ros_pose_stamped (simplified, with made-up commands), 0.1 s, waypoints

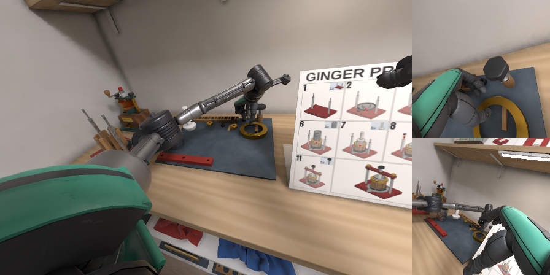R 375 0 272, -4 64 -77, 49 68 54, 96, tips 15 -12 123, 21 106 124, 4 106 125, -13 107 122, -28 104 102. L 653 354 48, 0 0 -100, -56 -83 0, 31, tips 15 -24 125, 24 -70 126, 6 -70 126, -10 -40 66, -22 -39 59. Base. Head 46 26. Camera 169 66 366, 51 64 -57, 70 -70 -17
right_pose: {position: {x: 0.3746, y: 0.0004, z: 0.2723}, orientation: {x: -0.233, y: -0.911, z: -0.325, w: 0.106}}
right_gripper: {position: 0.0960}
right_thumb: {thumb_x: 0.0149, thumb_y: -0.0120, thumb_z: 0.1231}
right_index: {index_x: 0.0211, index_y: 0.1057, index_z: 0.1242}
right_middle: {middle_x: 0.0040, middle_y: 0.1063, middle_z: 0.1253}
right_ring: {ring_x: -0.0125, ring_y: 0.1067, ring_z: 0.1216}
right_little: {little_x: -0.0282, little_y: 0.1044, little_z: 0.1022}
left_pose: {position: {x: 0.6529, y: 0.3542, z: 0.0475}, orientation: {x: -0.957, y: 0.291, z: 0.001, w: 0.000}}
left_gripper: {position: 0.0311}
left_thumb: {thumb_x: 0.0149, thumb_y: -0.0239, thumb_z: 0.1245}
left_index: {index_x: 0.0239, index_y: -0.0699, index_z: 0.1260}
left_middle: {middle_x: 0.0060, middle_y: -0.0703, middle_z: 0.1257}
left_ring: {ring_x: -0.0103, ring_y: -0.0400, ring_z: 0.0658}
left_little: {little_x: -0.0215, little_y: -0.0390, little_z: 0.0594}
base: {forward: 0.0000, left: 0.0000, turn_left: 0.000}
head: {pan: 0.799, tilt: 0.452}

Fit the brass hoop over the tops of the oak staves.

right_pose: {position: {x: 0.3741, y: 0.0007, z: 0.2721}, orientation: {x: -0.236, y: -0.910, z: -0.324, w: 0.106}}
left_pose: {position: {x: 0.6522, y: 0.3553, z: 0.0314}, orientation: {x: -0.955, y: 0.297, z: 0.001, w: -0.001}}
left_thumb: {thumb_x: 0.0150, thumb_y: -0.0237, thumb_z: 0.1245}
left_middle: {middle_x: 0.0060, middle_y: -0.0703, middle_z: 0.1256}
left_ring: {ring_x: -0.0104, ring_y: -0.0400, ring_z: 0.0660}
left_little: {little_x: -0.0216, little_y: -0.0391, little_z: 0.0581}
base: {forward: 0.0001, left: 0.0001, turn_left: -0.001}
head: {pan: 0.780, tilt: 0.443}
